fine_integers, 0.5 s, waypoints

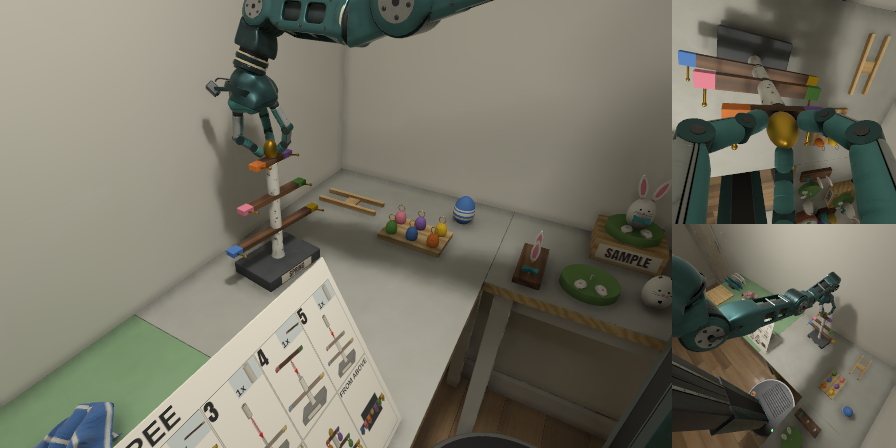R 668 76 307, -1 -27 -96, -25 -93 27, 31, tips 0 -25 152, 20 11 152, -21 12 152. Base. Camera 52 612 617, 54 -66 -53, -77 -64 1
66827,7612,30665,28422,-3626,341,3128,0,-2502,15176,1973,1139,15226,-2080,1201,15174,0,0,0

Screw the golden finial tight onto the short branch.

66728,7538,30639,26260,11025,2436,3704,0,-2640,15176,2271,1338,15226,-2272,1296,15175,-3,0,1
